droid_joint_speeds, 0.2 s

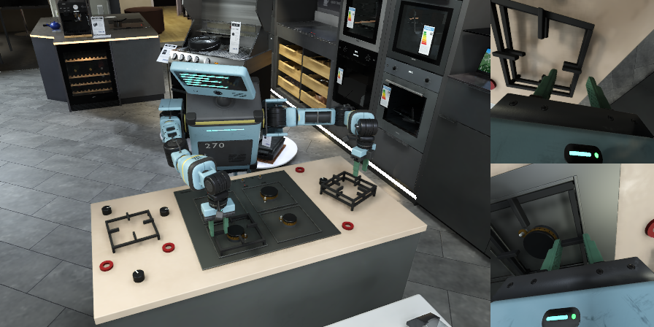R joints 119 -4 -82 32 -97 94 20, 668 -50 920, 0 -1 -100, 27 -96 1, 40. L joints 142 94 -99 101 -89 104 43, 378 577 970, 0 0 -100, -58 81 0, 57. Torso joints 375. Base. Camera 1756 -49 1812, -87 8 -49, 9 100 0

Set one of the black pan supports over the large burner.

[0.00, 0.00, 0.00, 0.00, 0.00, 0.00, 0.00, 0.76, -0.07, 0.05, -0.04, 0.07, -0.02, -0.11, 0.02, 0.48, 0.000, 0.000, 0.000, 0.00]
